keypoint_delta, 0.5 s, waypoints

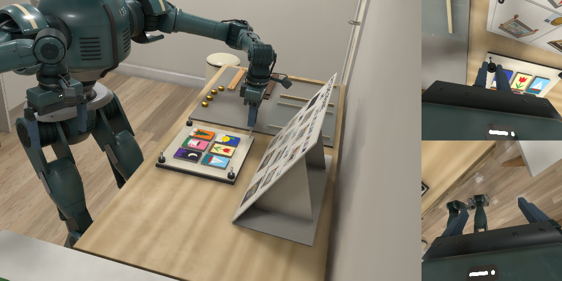R -308 529 889, 0 100 -1, -65 -1 -76, 110. L 170 626 1203, 0 100 0, -29 0 -96, 19. Base. Camera 1504, 4 51 86, 100 -7 0

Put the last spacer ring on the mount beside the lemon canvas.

R500500500 L498509504509500516498501480 B500500500
